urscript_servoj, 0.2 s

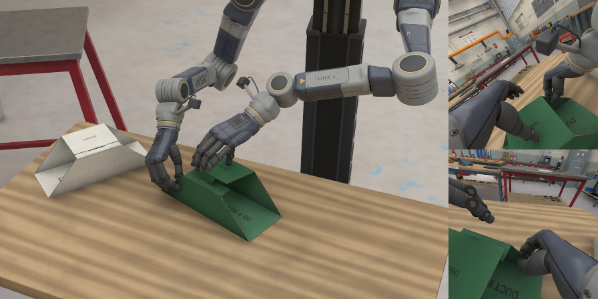R joints 99 23 -85 102 37 -59 26, 483 -309 49, 23 44 -87, 89 -46 0, 0, tips 16 42 123, 21 55 123, 5 55 125, -12 55 121, -27 54 109. L joints -2 77 -103 84 19 -43 86, 480 -215 130, 20 -33 -92, -75 56 -36, 89, tips 16 5 125, 21 -99 125, 4 -98 125, -12 -99 122, -28 -99 105. Torso joints 593. Base. Camera 1753 166 1071, -80 -22 -56, -25 97 -2
servoj([1.7345, 0.3969, -1.4786, 1.7822, 0.6382, -1.0216, 0.4479]) # right
rq_move(255) # right
set_thumb([0.016, 0.042, 0.123]) # right
set_index([0.021, 0.055, 0.123]) # right
set_middle([0.005, 0.055, 0.125]) # right
set_ring([-0.012, 0.055, 0.121]) # right
set_little([-0.027, 0.054, 0.109]) # right
servoj([-0.0266, 1.3369, -1.7968, 1.4612, 0.3287, -0.7563, 1.4957]) # left
rq_move(19) # left
set_thumb([0.016, 0.005, 0.125]) # left
set_index([0.021, -0.099, 0.125]) # left
set_middle([0.004, -0.098, 0.125]) # left
set_ring([-0.012, -0.099, 0.122]) # left
set_little([-0.028, -0.099, 0.105]) # left
set_torso([0.593])
set_base([0.000, 0.000, 0.0000])

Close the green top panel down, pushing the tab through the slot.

servoj([1.7341, 0.3952, -1.4802, 1.7774, 0.6358, -1.0223, 0.4482]) # right
set_thumb([0.016, 0.052, 0.120]) # right
set_index([0.021, 0.051, 0.122]) # right
set_middle([0.005, 0.045, 0.121]) # right
set_little([-0.028, 0.054, 0.109]) # right
servoj([-0.0298, 1.3349, -1.7955, 1.4516, 0.3272, -0.7505, 1.4935]) # left
rq_move(20) # left
set_thumb([0.015, 0.005, 0.124]) # left
set_base([0.000, 0.000, 0.0002])
